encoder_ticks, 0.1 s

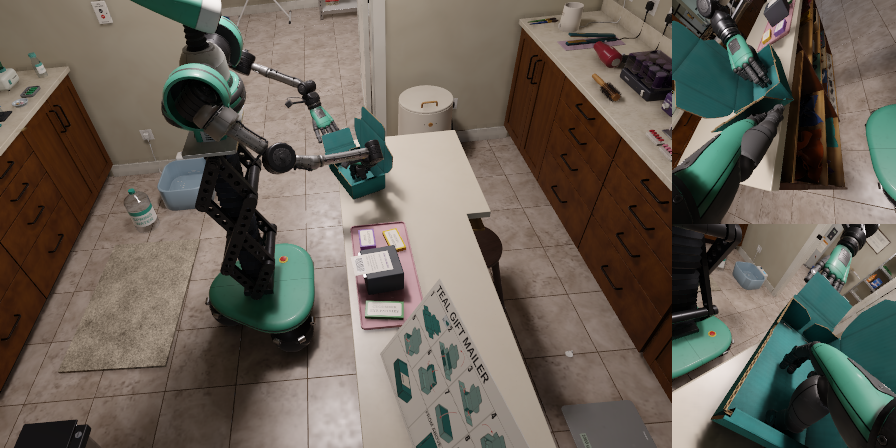R joints 44 14 -41 50 74 -83 -96, 482 -89 897, 1 0 -100, -35 94 0, 62, tips 14 9 125, 23 85 125, 6 85 125, -10 40 66, -21 39 59. L joints 2 54 -31 115 60 -52 -26, 347 180 922, -2 4 -100, -52 85 5, 27, tips 55 -104 74, 26 -139 102, 4 -151 104, -18 -145 98, -39 -121 88. Torso joints 432. Base. Camera 409 -1493 2007, -2 73 -68, 100 -5 -8
2544,2209,1577,2616,2888,1101,951,62,14,9,125,23,85,125,6,85,125,-10,40,66,-21,39,59,2074,2667,1698,3354,2736,1451,1749,27,55,-104,74,26,-139,102,4,-151,104,-18,-145,98,-39,-121,88,432,0,0,2048

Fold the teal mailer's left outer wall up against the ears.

2549,2196,1575,2575,2888,1109,928,59,13,13,125,24,86,126,6,88,126,-10,40,65,-21,39,59,2167,2614,1657,3295,2765,1379,1680,29,55,-104,74,27,-143,97,5,-155,100,-18,-145,98,-40,-123,84,431,0,0,2048
